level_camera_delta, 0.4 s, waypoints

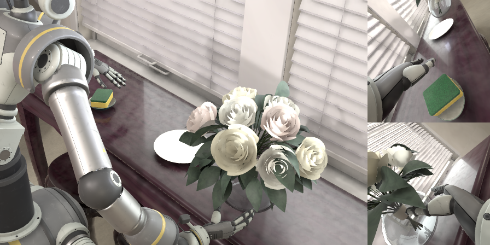R 147 955 1042, 30 -12 95, 95 0 -30, 77, tips 45 15 104, 22 104 97, 3 105 102, -12 98 100, -25 90 84. L -297 954 1699, 0 100 0, -98 0 21, 40, tips 57 -73 72, 29 -120 81, 5 -131 83, -19 -124 79, -41 -102 71. Camera 1725, 1 55 84, 100 -2 0

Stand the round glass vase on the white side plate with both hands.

R500501500500500501466t516557469i507519482m502527480r493525479l484513487 L500501500500499500499t500500501i500498497m500499499r500500500l500499498
